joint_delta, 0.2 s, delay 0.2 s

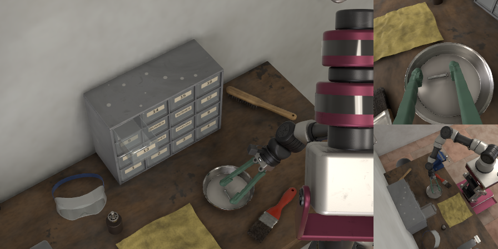R joints 66 84 47 97 -13 37 68, 500 -79 46, 13 74 -66, 98 -17 0, 54. Torso joints 324. Camera -264 580 1702, 51 -33 -80, -56 -83 -1

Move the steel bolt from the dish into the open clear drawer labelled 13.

R498507497493499502496500
